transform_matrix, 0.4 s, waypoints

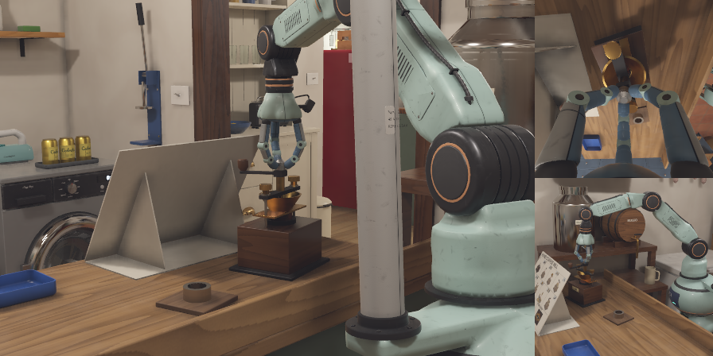R 611 -16 229, 1 -1 -100, -97 25 -1, 17, tips 0 -16 146, 15 8 146, -14 7 145. Base. Camera -760 713 457, 88 -45 -17, -45 -89 -1
matrix: -0.246 -0.969 0.005 0.611 -0.969 0.246 -0.007 -0.016 0.006 -0.007 -1.000 0.229; gripper: 0.017; thumb: 0.000 -0.016 0.146; index: 0.015 0.008 0.146; middle: -0.014 0.007 0.145
base: 0.000 0.000 0.000

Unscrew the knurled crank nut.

matrix: -0.388 -0.922 0.004 0.611 -0.922 0.388 -0.008 -0.016 0.006 -0.007 -1.000 0.230; gripper: 0.016; thumb: 0.000 -0.018 0.146; middle: -0.014 0.008 0.146
